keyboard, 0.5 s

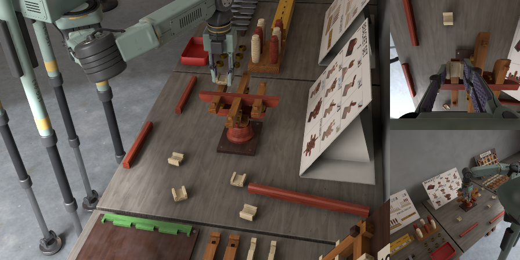R 15 763 1230, 1 100 2, 97 0 -26, 33. Base. Camera 939, -5 61 79, 100 8 0

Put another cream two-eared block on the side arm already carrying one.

> z11
